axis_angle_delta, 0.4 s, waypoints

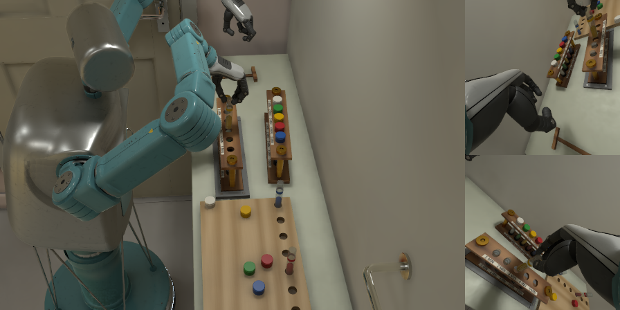R 447 64 221, 0 -1 -100, 100 -1 0, 10, tips 15 35 124, 22 61 125, 4 59 124. L 498 355 210, 0 0 -100, -76 65 0, 19, tips 17 -23 106, 17 -71 107, 6 -43 75. Base. Camera 367 -965 1066, 6 70 -72, 100 -8 0

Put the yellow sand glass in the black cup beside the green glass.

right position: -0.4 0.1 -3.3; rotation: 0.27 -0.96 0.01 2.2; gripper: 0.0; thumb: 0.3 1.3 -0.4; index: -0.1 -1.1 -0.4; middle: 0.0 -0.2 -0.1
left position: 0.0 0.0 0.0; gripper: 1.9; thumb: 0.1 0.0 0.0; index: 0.0 0.0 0.0; middle: 0.0 0.0 0.0
base: 0.0 0.0 0.0
